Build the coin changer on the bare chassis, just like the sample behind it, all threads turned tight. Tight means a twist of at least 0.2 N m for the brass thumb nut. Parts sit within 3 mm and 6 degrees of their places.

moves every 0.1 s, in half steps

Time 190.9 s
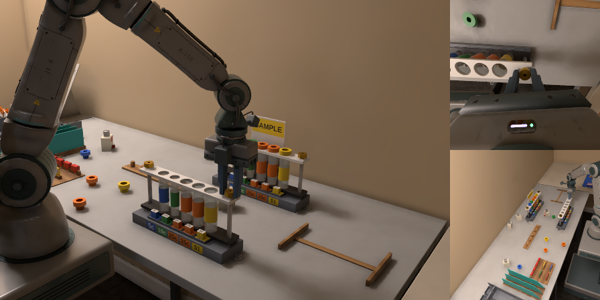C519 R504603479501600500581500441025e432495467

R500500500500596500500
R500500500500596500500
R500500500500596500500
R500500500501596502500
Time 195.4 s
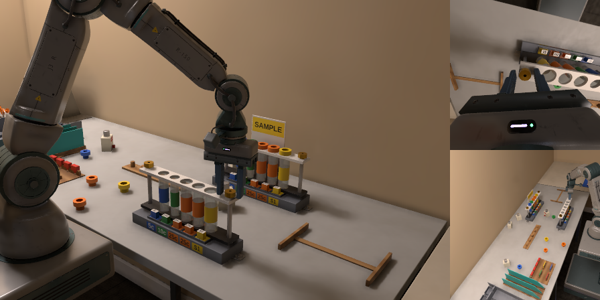C519 R504603479500600500408500539037e430496478

hold
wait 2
R493476508
R483454521500498500503
R457454552500492500500
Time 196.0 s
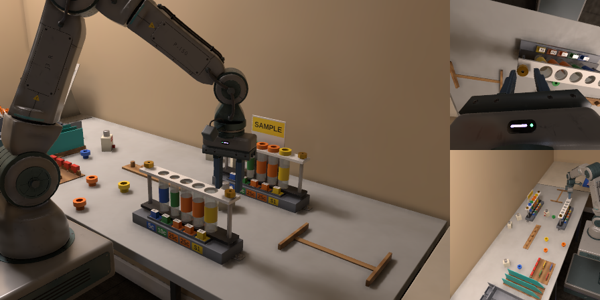C519 R502598481500600500408500539040e427495477

R434470582500486500503
R421478597500484500500
R420478598500484500503
R420478596500484500500
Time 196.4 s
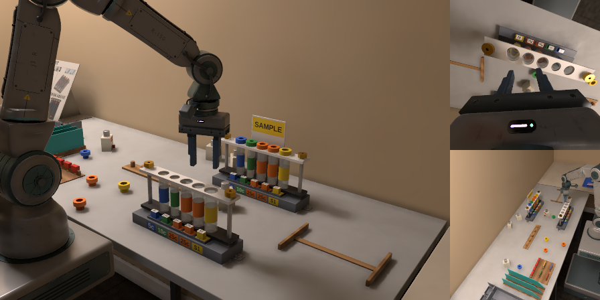C519 R486593500501600500404501529046e414491473

R421480597500484500500
R421478597500484500500
R421478597501484502505
R421480597501484502500
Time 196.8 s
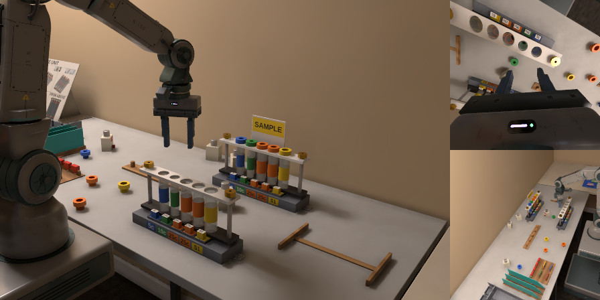C519 R469588521501600500401501517051e408490471

R421482597501484502500
R420484598500484500500
R420486598500484500500
R420490598501484502500
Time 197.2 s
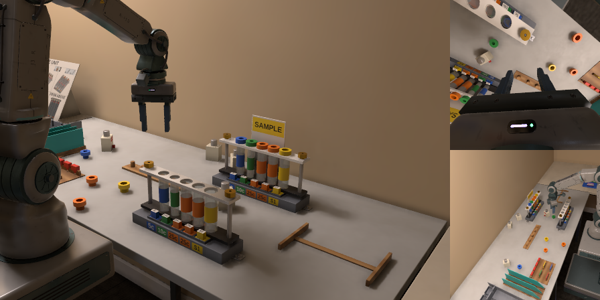C519 R451584542501600500400501505051e406490475

R421494597501484502503
R421500597501484502500
R420508598501484502500
R421518597500484500500
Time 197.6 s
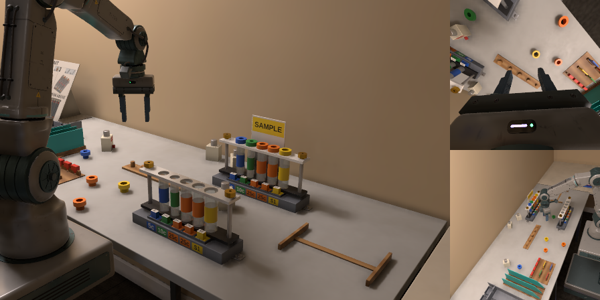C519 R434584563501600500400501493054e405493487

R423526596500484500500
R424536595501484502500
R425544592501484502500
R428552589501486502500
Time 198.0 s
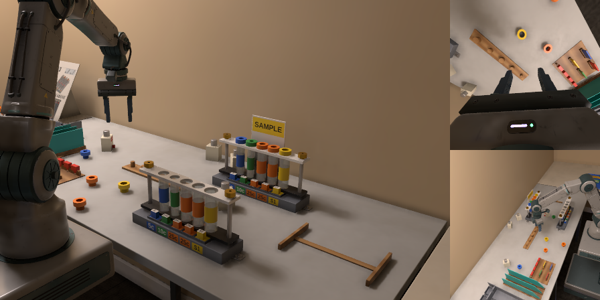C519 R417591584500600500402500481054e404500504

R429556588501486502500
R431560587502486499500
R430560585502486499500
R430560585501486502500
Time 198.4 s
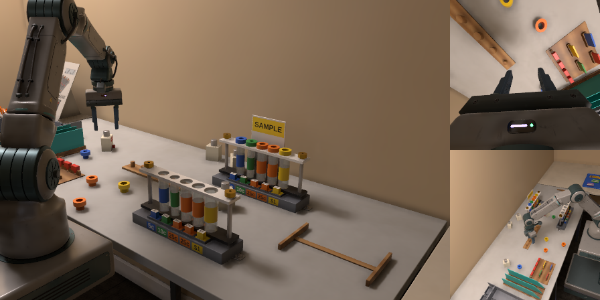C519 R401604602501600500404501471054e399512522

R431562587501486502500
R432562586501486502500
R431560587502486499500
R431560587502486499500
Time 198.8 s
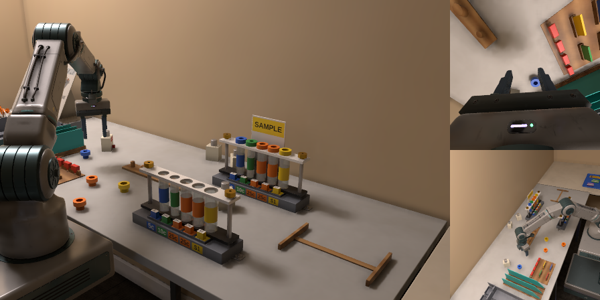C519 R386617621501600500408500460054e393530539

R436560583501486502500
R452556565501490502500
R468546543501494502500
R486524521503496500500
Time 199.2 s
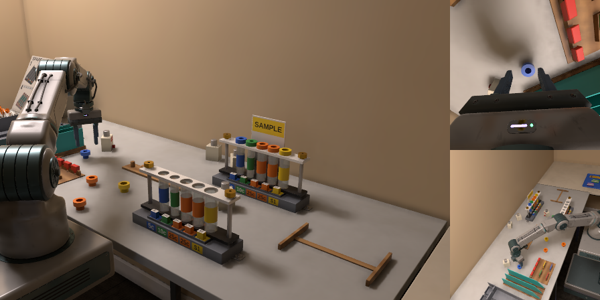C519 R374629635500600499412500453054e387554550

hold
hold
R500498500500500500500
R500500500
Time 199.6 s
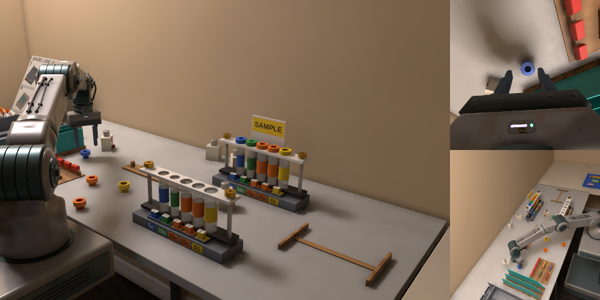C519 R374630636500600500412500452054e387555550

hold
R502502499
R496512498
R490522497
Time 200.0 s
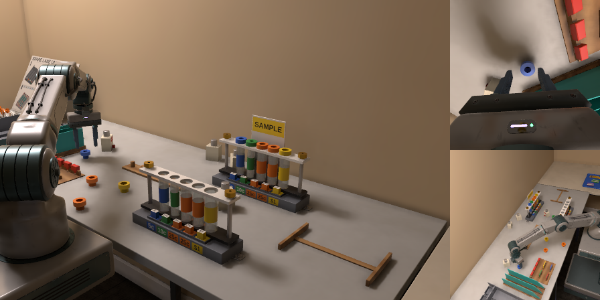C519 R374631636500600500412500453054e386556550

R492526496
R496526495
R499520498
R500512500
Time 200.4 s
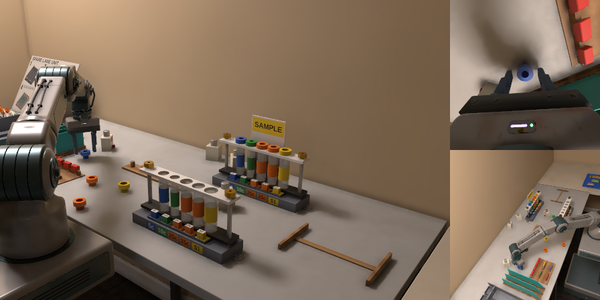C519 R372636635500600500412500453054e386557551

hold
hold
R500500500500500500470
R500500500
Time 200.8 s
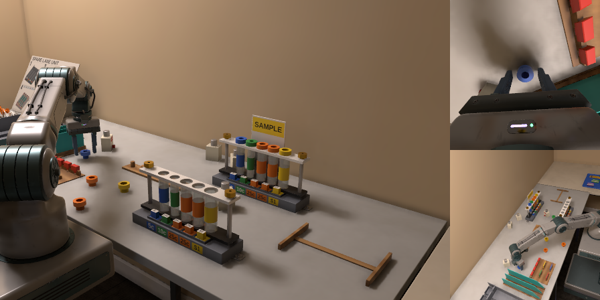C519 R372637635500600500412500452043e386558551

hold
hold
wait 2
R507482492
R512464480500498500500
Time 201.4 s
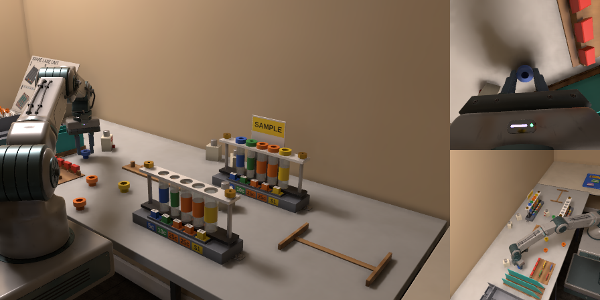C519 R373636635500600500412500452034e386556550

R533448451500496500500e530406467
R552440427500494500500e541378448
R563434412500492500500
R564436410498490501500
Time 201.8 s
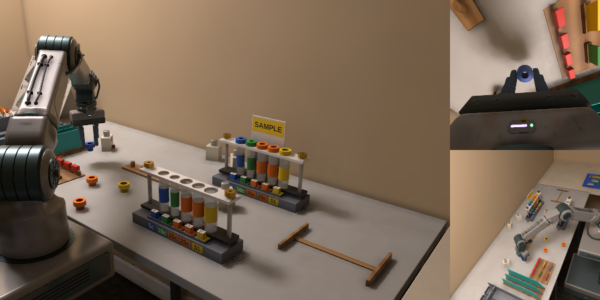C519 R383624621500600501414501449034e393532540

R562438411497490500500
R563436412497492500500
R563436412499492498500
R563438412500492500500
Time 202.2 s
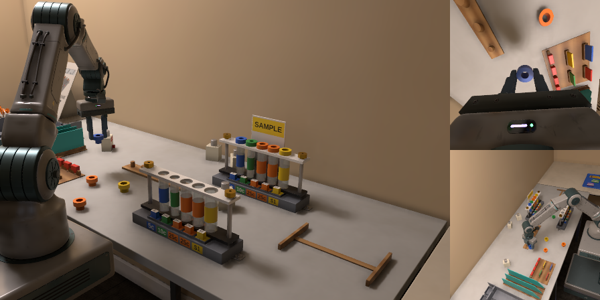C519 R396610602500600501418500443034e400513523

R565440411498492501500
R567442410497492500500
R567448407497492500500
R569454406497492500500
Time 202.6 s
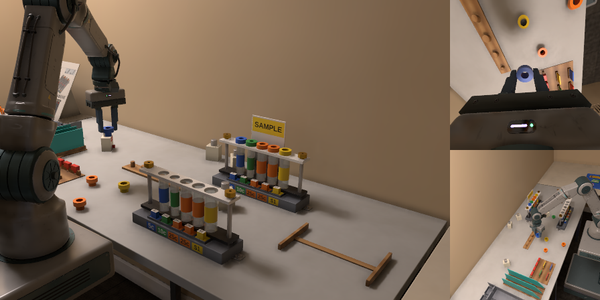C519 R410598583500600500421500438034e404500504

R572462403499492498500
R572470403500490500500
R572478401498490501500
R572484401497490500500
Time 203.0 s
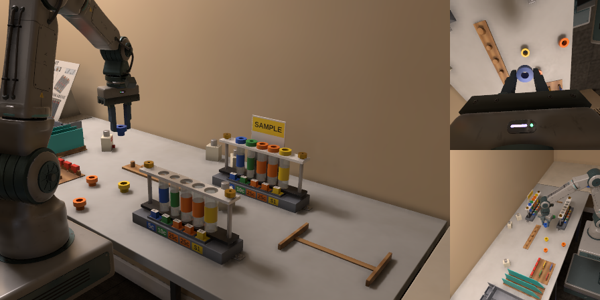C519 R426591562500600500426500433034e406493486

R572490401499490498500
R574496399500492500500
R574498399498492501500
R574500399497490500500
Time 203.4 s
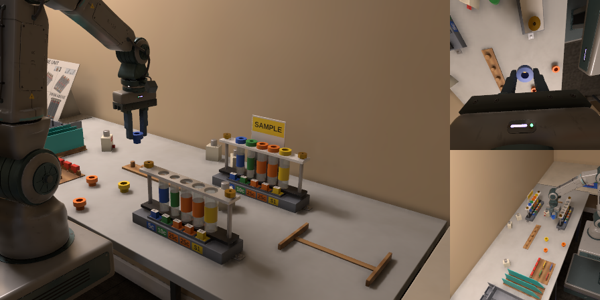C519 R442590540499600500430500428034e404490472

R574500399499490498500
R572502401499492498500
R567520407499492498500
R555540421500492500500
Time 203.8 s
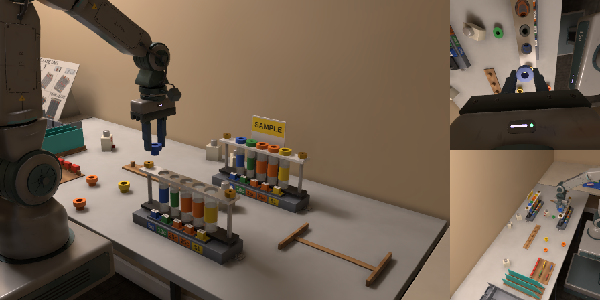C519 R457592519500600500436500424034e404489465

R534546453
R512538483
R502522499
hold
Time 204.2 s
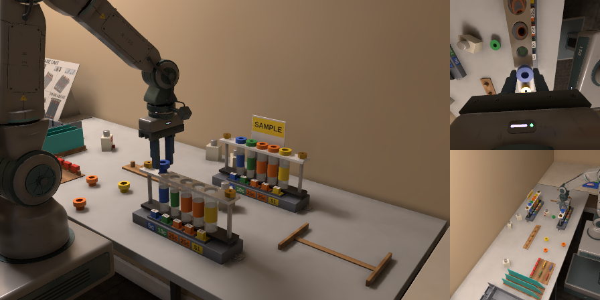C519 R461600512500600500437500422034e406490468

hold
hold
hold
R501504502
R500508503
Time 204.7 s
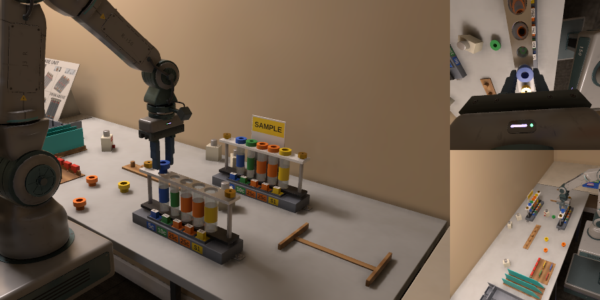C519 R462600513500600500437500422034e407490468

R500508503
R500506500
R499506498
R500506500
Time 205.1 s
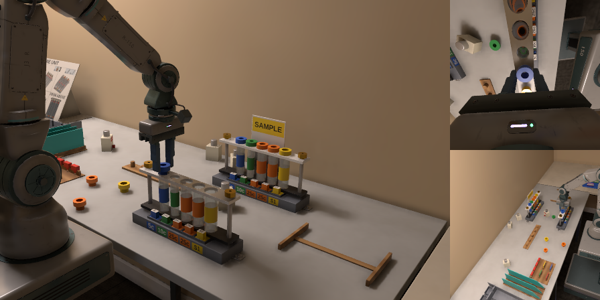C519 R461602513500600500437500422034e407490469

R501508502
R501508502
R502508499
R502506499
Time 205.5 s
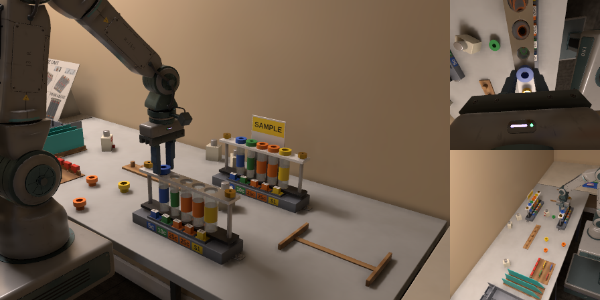C519 R462603513500600500437500422034e408490470

R500504500
hold
hold
hold
R500500500500500500513
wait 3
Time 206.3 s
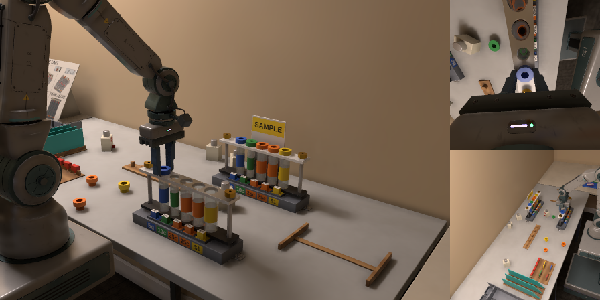C519 R462604513500600500437500422034e409490470

hold
hold
hold
hold
R503474500
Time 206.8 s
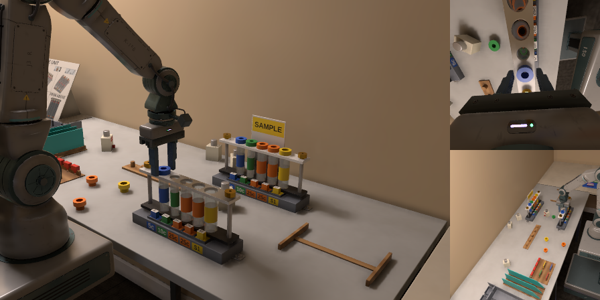C519 R462604513500600500437500422047e409490470

R512450506500500500506
R543452520
R577474536
R591506545
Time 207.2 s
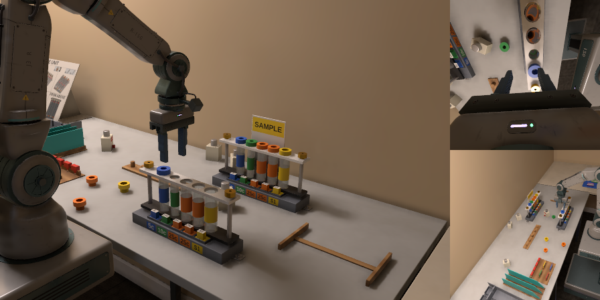C519 R470595517500600500437500422053e411491473

R586536542
R562570528
R538598519
R519610511
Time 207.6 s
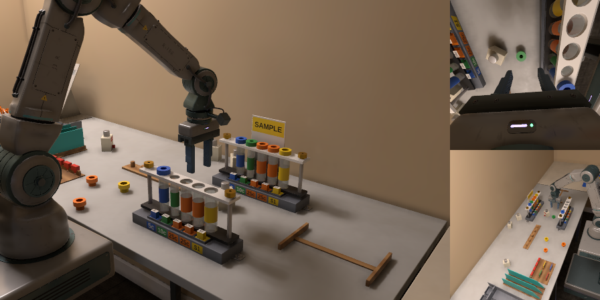C519 R485609524499600500437499422053e425497488

R508608504
R506590501
R503568500
R500536500
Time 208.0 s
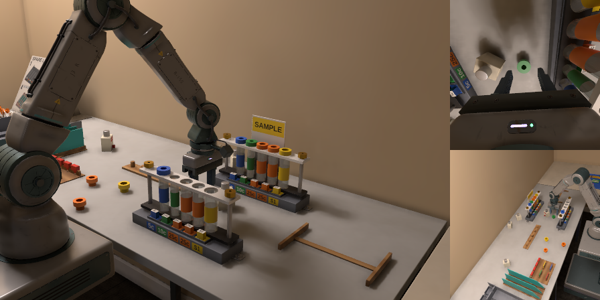C519 R486627525500600500437499422053e435504497

hold
R500500500
hold
R500502500
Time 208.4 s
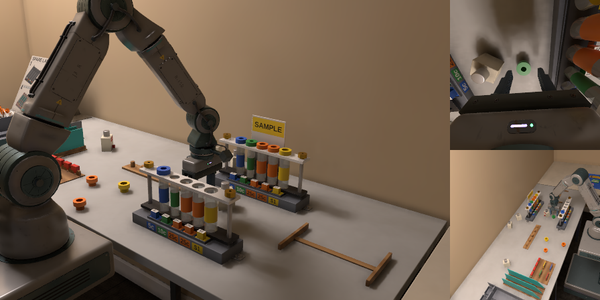C519 R486630525500600500437500422053e436505497

R501512502
R502524503
R502530503
R500528500
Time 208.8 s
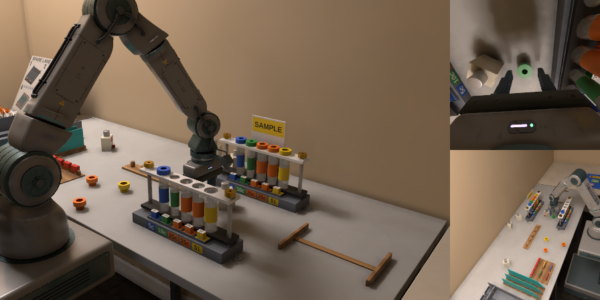C519 R487634525500600500437500422053e438507499

R500518500
R500510500
hold
R500502500
